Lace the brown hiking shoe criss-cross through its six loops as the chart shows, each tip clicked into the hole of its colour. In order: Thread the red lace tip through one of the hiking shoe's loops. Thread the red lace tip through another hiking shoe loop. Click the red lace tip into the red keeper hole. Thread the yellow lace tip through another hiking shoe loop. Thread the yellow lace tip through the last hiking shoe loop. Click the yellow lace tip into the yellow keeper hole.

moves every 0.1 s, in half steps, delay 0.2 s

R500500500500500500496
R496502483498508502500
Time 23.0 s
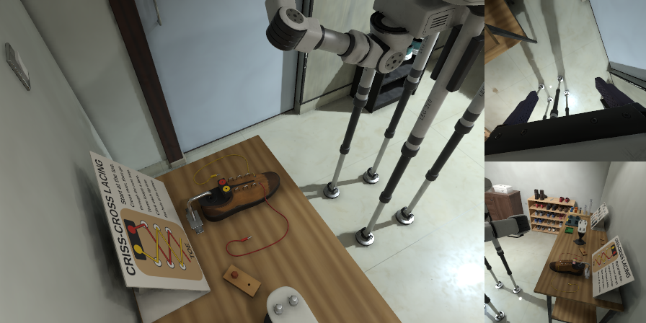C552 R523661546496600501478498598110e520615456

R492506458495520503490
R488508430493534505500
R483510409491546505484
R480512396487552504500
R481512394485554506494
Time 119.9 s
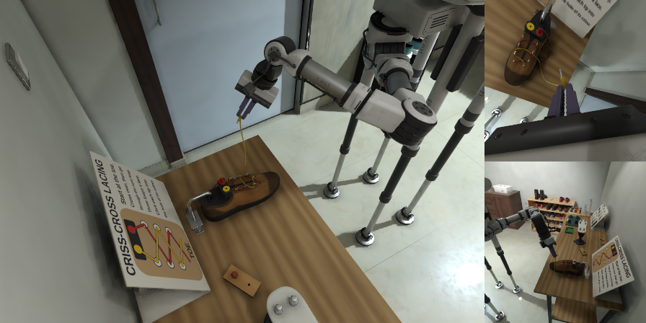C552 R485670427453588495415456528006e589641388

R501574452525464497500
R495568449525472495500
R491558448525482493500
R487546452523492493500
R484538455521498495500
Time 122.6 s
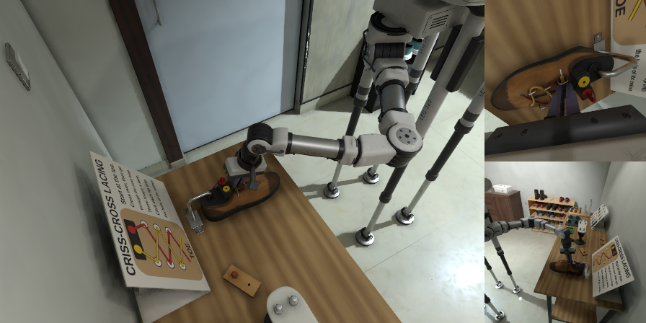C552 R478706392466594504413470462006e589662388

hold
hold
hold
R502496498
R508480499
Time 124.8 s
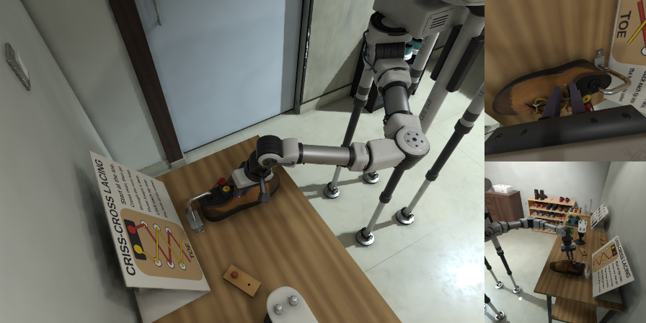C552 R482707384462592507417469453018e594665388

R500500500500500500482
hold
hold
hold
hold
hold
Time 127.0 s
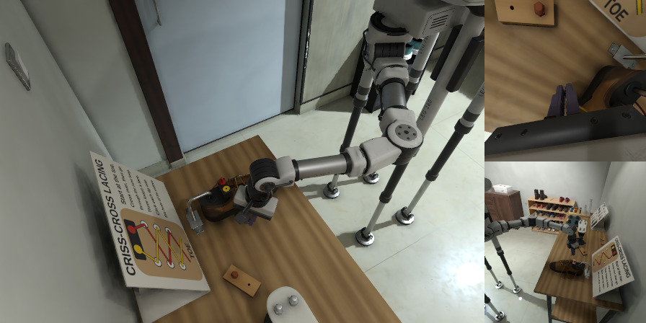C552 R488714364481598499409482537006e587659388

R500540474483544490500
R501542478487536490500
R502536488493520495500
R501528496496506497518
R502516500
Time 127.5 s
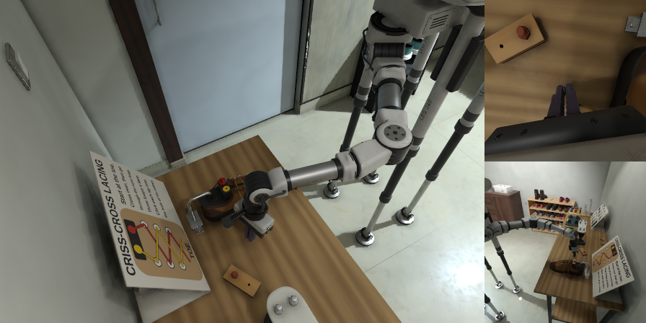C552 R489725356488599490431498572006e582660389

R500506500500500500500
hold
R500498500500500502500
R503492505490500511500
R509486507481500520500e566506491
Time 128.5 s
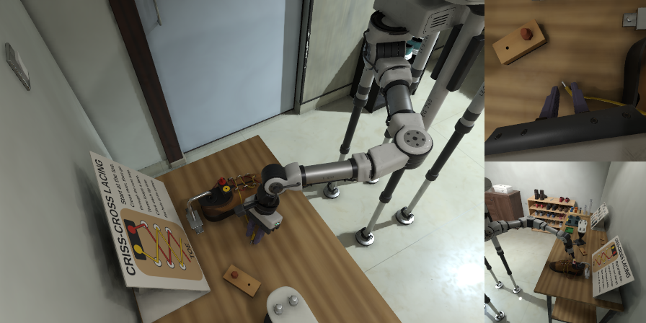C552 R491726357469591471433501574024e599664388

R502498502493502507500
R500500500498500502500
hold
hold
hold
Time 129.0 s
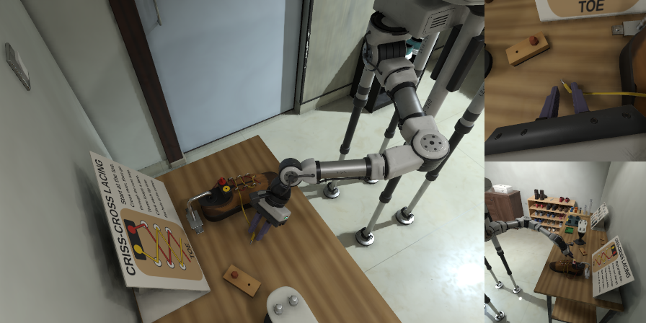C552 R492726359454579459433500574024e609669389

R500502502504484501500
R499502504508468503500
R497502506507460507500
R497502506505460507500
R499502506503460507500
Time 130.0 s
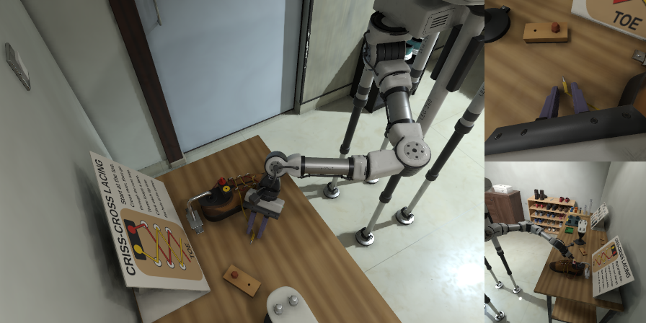C552 R492727360469578446408490538024e600677391

hold
hold
hold
hold
hold
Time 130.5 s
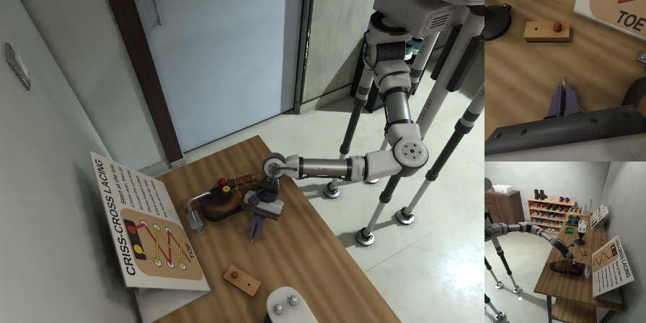C552 R491728359471578445407490535006e599677391

hold
R501476496
R505450493
R512426490502496502500
R518412488503494507500e516458490
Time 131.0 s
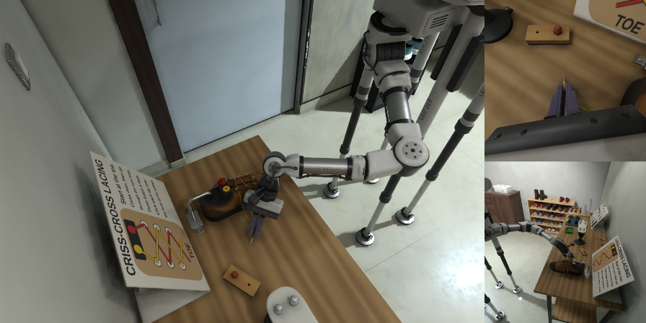C552 R491725359471578445407490536006e599676391

R526404490507490509500
R533400493508486511500
R537398495508484511500
R537400497508484511500
R537400497510484512500
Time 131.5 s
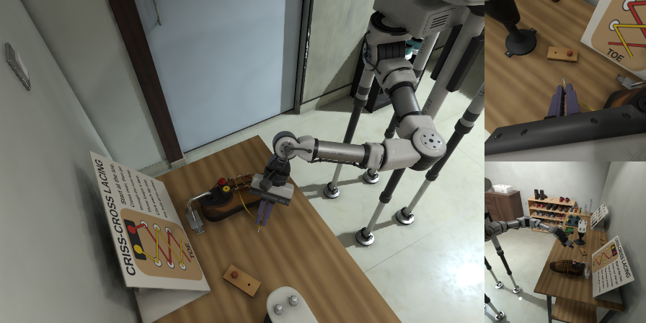C552 R498700357469579447405481527006e605667388

R537400495510484512500
R535398495508484511500
R535400495508482511500
R537400495510482512500
R537400495510484512500
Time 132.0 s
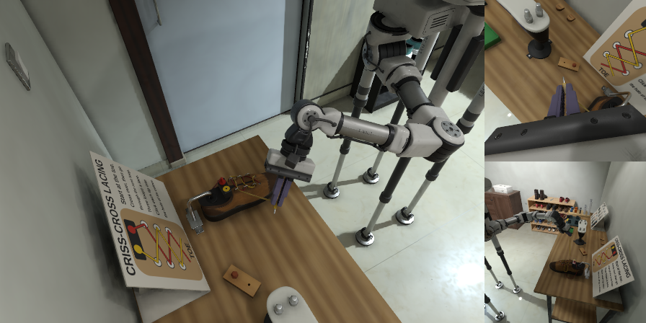C552 R508673356468580449405469510006e612657388

R535402495508484511500
R533410497509484509500
R525430497507488507500
R516452498505492505500
R508476499
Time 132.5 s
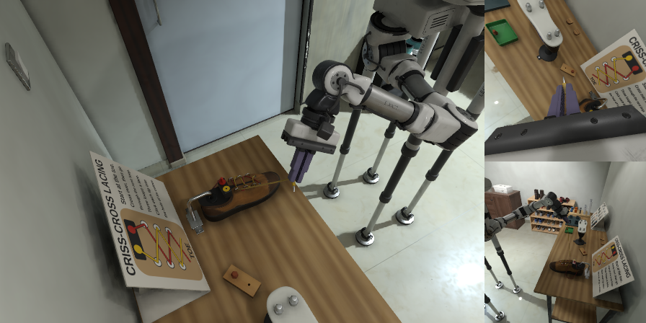C552 R517649355468581451408460494006e614646388

hold
R500498498
hold
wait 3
R498502502502498502500
R484516510512492512500
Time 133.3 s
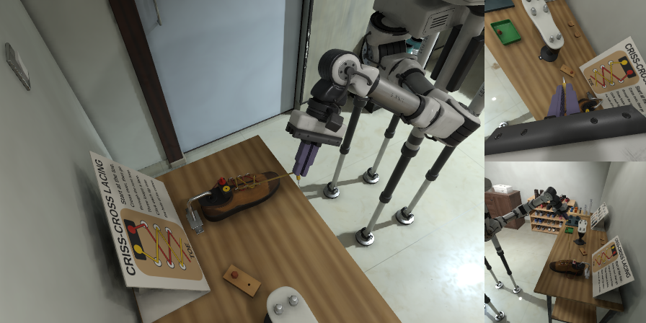C552 R519643354468582452410458490006e614643389

R467534522523486523500
R454546528532480529500
R447550531538478532500
R447550531542476532500
R449550531542476530500
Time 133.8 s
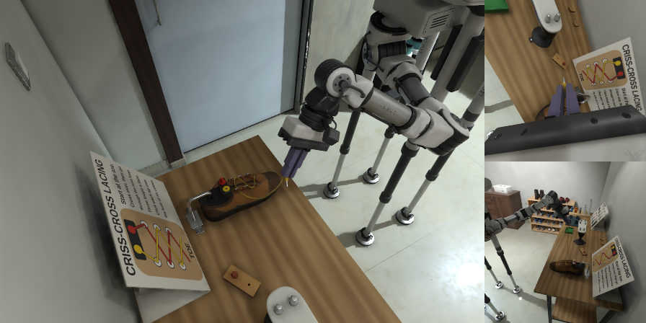C552 R511650359459583463420447471006e611650388

R449548531542478528500
R447548533545478527500
R449548531545478525500
R449548531545478523500
R449548531548478521500
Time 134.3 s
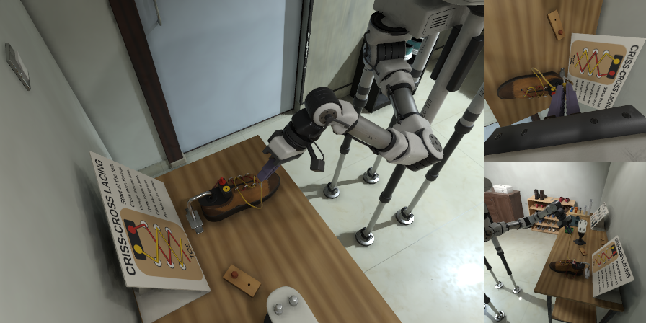C552 R497663368442580486445449434006e604667389

R449546531548480521500
R449546531548480519500
R449546531550482517500
R451548531546484515500
R457550532541486512500
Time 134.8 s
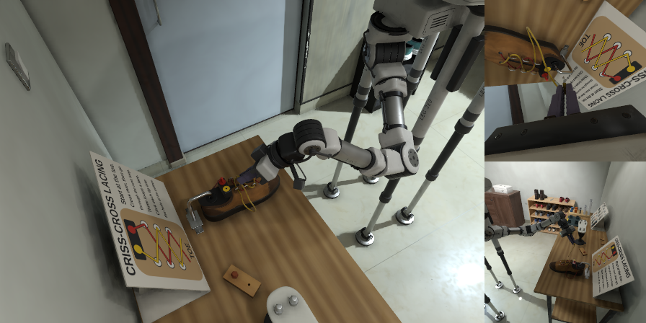C552 R483676376429570507468477408006e597685393

R468548530525492508500
R478542527512496504500
R486534524
R491528519
R497516510
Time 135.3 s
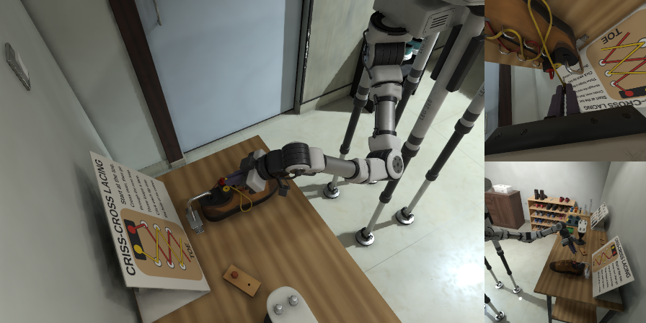C552 R474688384423561518477500403006e592698400

hold
R500500500
hold
hold
R500508500
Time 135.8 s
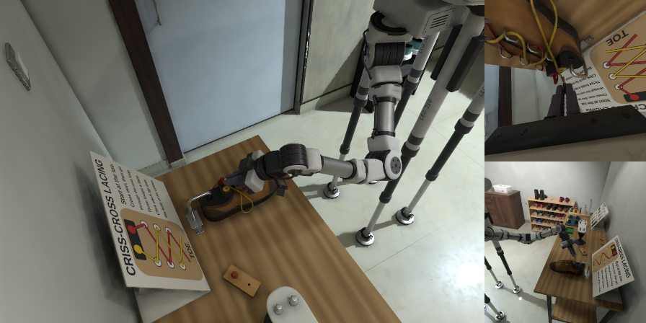C552 R474691386423561518477500403006e592701402

R500516502
R498520502
R498518502
R500514500
R502512500
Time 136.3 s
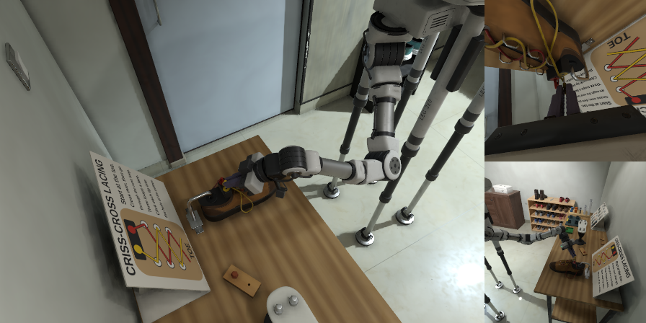C552 R473694386423561518477500403006e593702403

hold
R500506500
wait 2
R500510500
R500518500
R500520500
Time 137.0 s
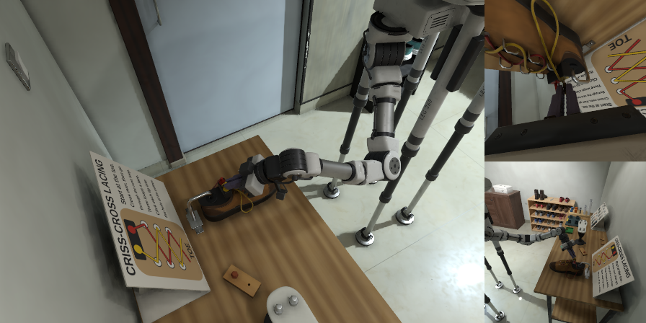C552 R473696386423561518477500403006e593704404

R498522500
R498524500
hold
hold
R498516500
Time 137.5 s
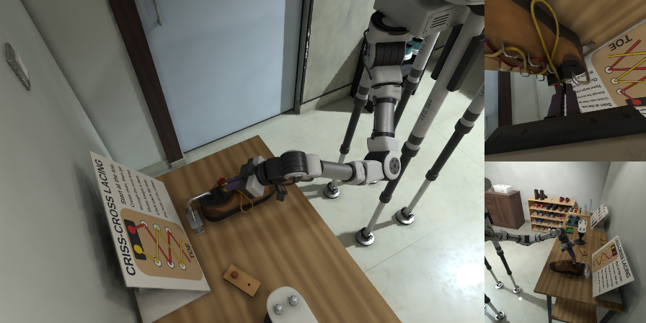C552 R473697386422559518478499403006e594705405

R498508500
R498502500
R500496500
hold
R500496500
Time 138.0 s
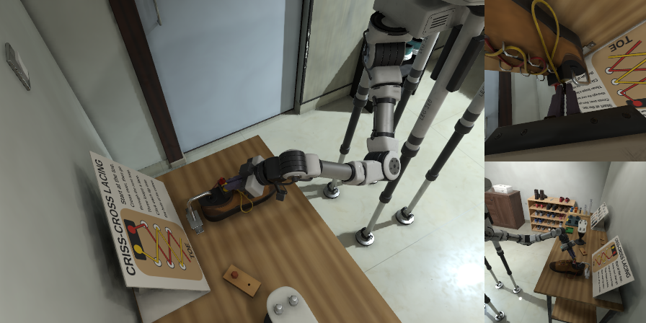C552 R473697386423561518477500403006e593704405

hold
hold
R500498500500512500500
R500496498500522500500
R500498498500526500500
R500498498500526500500
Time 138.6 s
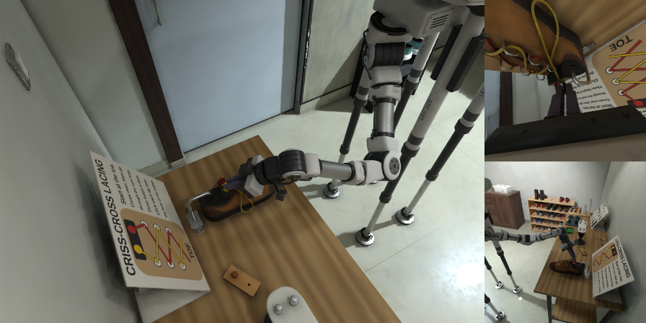C552 R473697386424562520474500403005e593703404

R500498498500526500500
R500498498500524500500
R500496498498524500500
R500496498498526500500
R500498498500526500500
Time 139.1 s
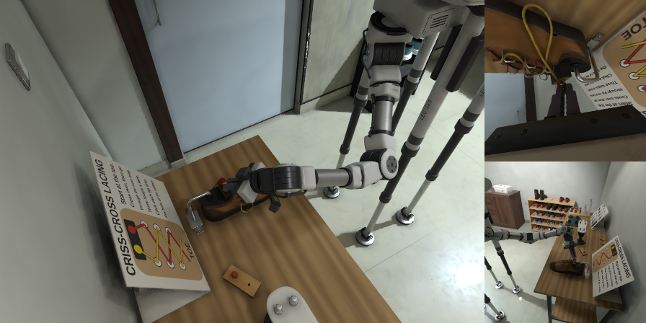C552 R473696386431561539451501413006e588697400

R498502498500524500500
R498502498498524500500
R500502498498526500500
R498502498498526500500
R498502498498526500500
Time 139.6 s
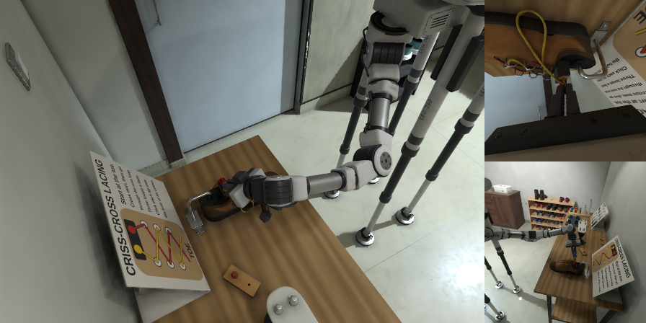C552 R473696386442561554432500427006e581689398

R498504498498524500500
R498504498500522498500
R498504498500514498500
hold
R500502500498500500500
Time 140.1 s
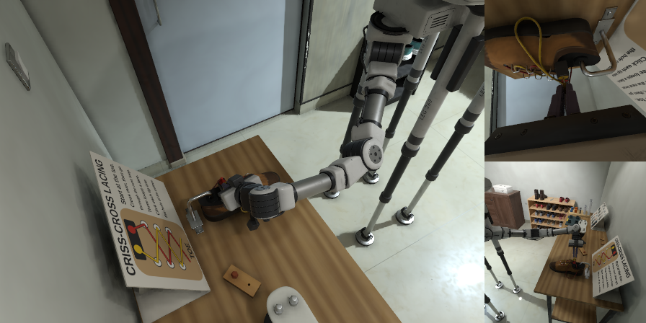C552 R473696386457561566416500445006e571681397

hold
R500504498
R500508498
R500512498
R500516498
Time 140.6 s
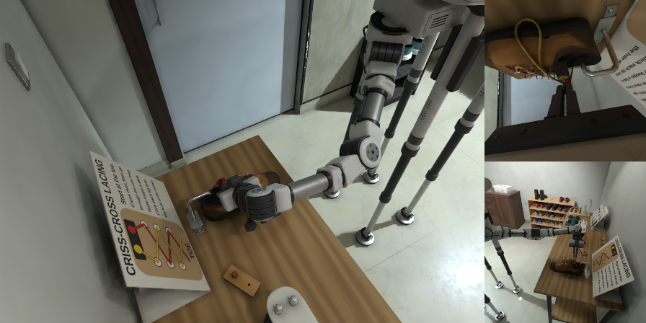C552 R473696386458561567415500447006e570680397

R500520498
R500520500
R498522500
R498522498
hold
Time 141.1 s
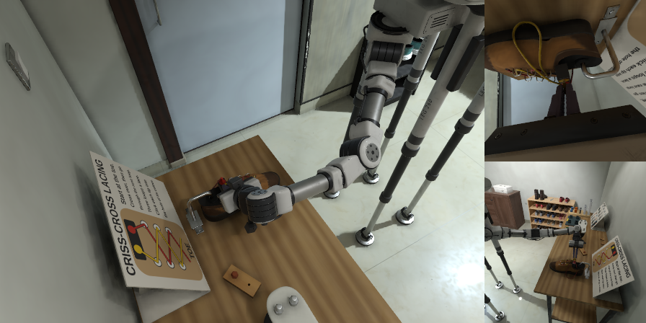C552 R473697386458560568415499447006e570681397

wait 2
R498516500
R498508500
R500502500
R500496498
R500494498
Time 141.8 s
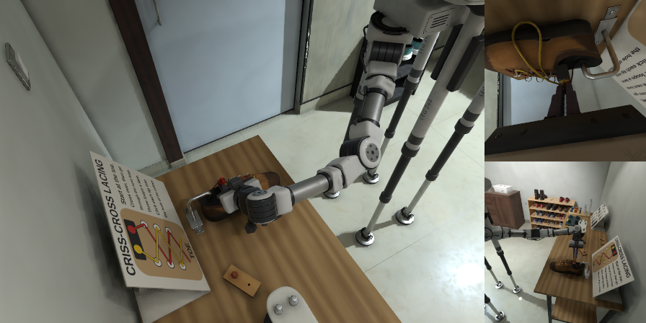C552 R473697386458560568415500447006e570680397

hold
hold
hold
R500500500494500497500
R500502502489500494500
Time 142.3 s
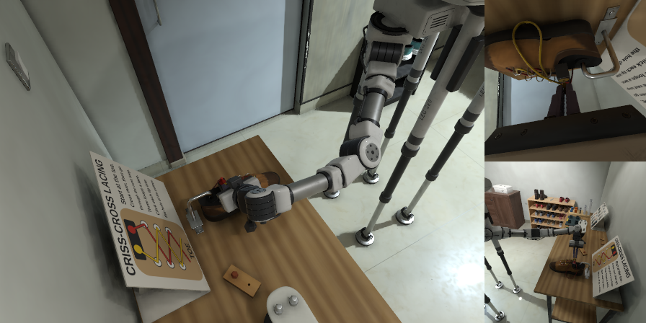C552 R473697386459562567415500447006e570680397

R500508502
R498514502496500497500
R498520502
R497524504
R497524504
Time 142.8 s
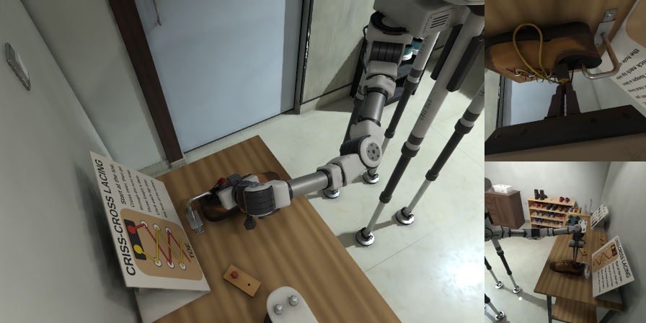C552 R473697386460566564415499447006e570679397

hold
hold
hold
R498510502
R500504502
R500498500
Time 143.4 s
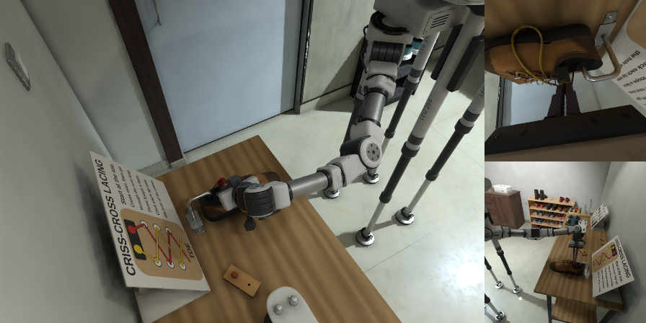C552 R473698386460566564415499447006e570680397

R500494500
hold
hold
R500496500
R500500500502500502510
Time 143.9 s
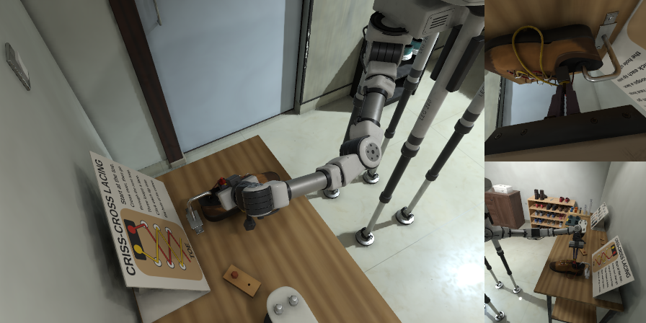C552 R473698386461567563415500447006e570679397

hold
hold
hold
hold
hold
R502498498
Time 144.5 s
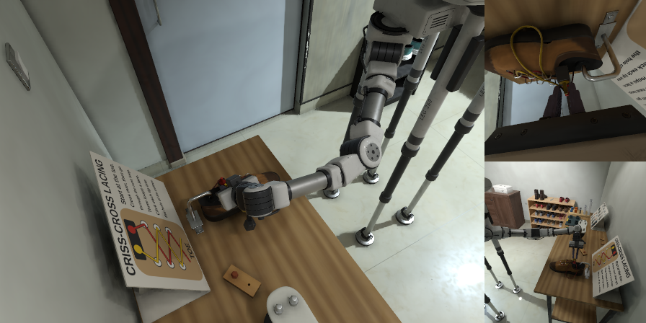C552 R473698386460566564415500447016e570679397

R508482489
R515464478498500500505
R520450471492500501500
R523444469484500502516
R522450475473500502500
R519460482465500503515
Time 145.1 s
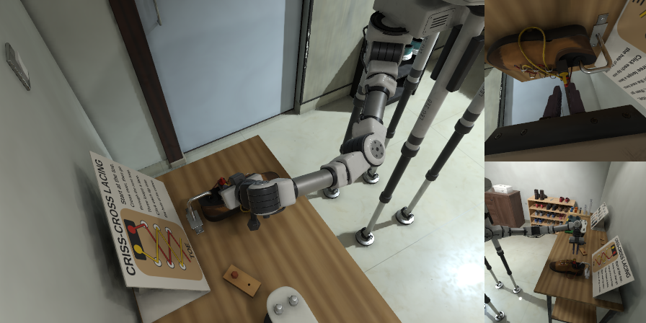C552 R476690381460568561415497447021e571675395

R516466486459500502500e530486488
R514468488459500504512
R514466490459502504500
R516466488459502502511
R514466488460502500500
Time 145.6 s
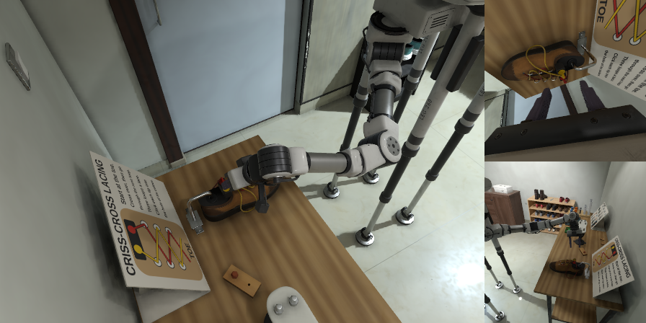C552 R481680377457584535415477452055e579670391

R514468488460502500511
R516466488460502500500
R516464488460502500511
R514462486460502500500
R514462488460502498511
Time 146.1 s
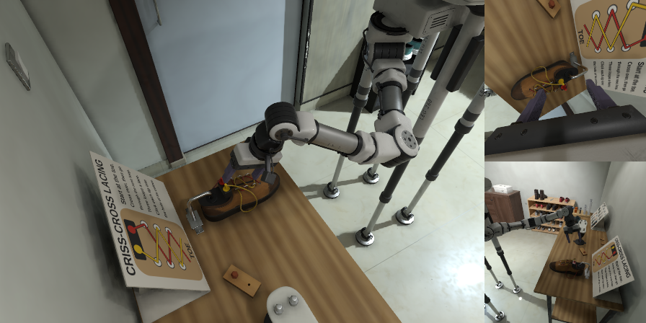C552 R484671374457590505415461464077e586663389

R516464488460502498500
R516462488460502498510
R516464488462502497500
R513468492466502497500
R507480495480500499500
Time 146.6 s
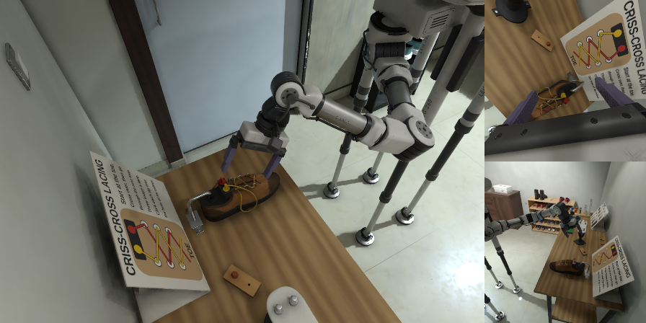C552 R489661370457586472414452482110e593655387

hold
hold
hold
hold
hold
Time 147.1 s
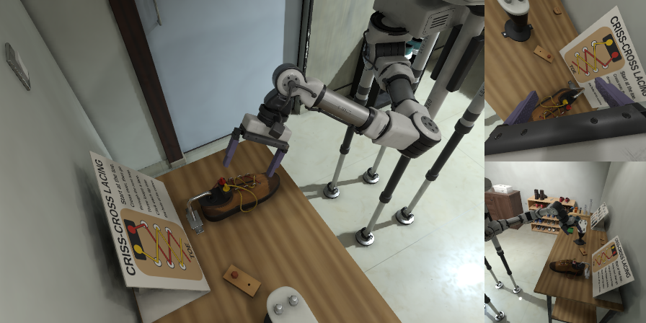C552 R490657369458581459414450491110e595651387

hold
hold
hold
hold
hold
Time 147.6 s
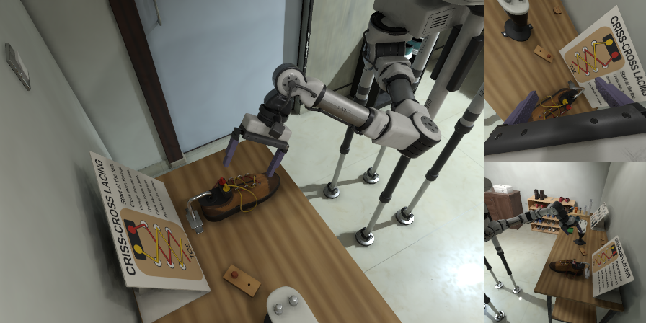C552 R490657369458581459414450490110e595651387

done
